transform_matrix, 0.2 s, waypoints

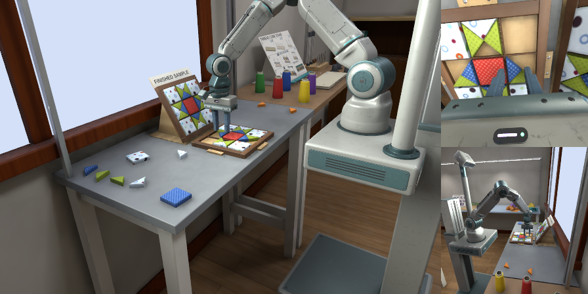R 490 203 883, -1 0 -100, 100 7 -1, 35. Base. Camera -170 1061 1300, 56 -72 -41, -80 -60 -4
matrix: -0.066 0.998 -0.006 0.490 0.998 0.066 0.000 0.203 0.000 -0.006 -1.000 0.883; gripper: 0.035
base: 0.000 0.000 0.000

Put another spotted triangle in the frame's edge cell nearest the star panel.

matrix: -0.201 0.980 -0.005 0.494 0.980 0.201 0.000 0.232 0.001 -0.005 -1.000 0.901
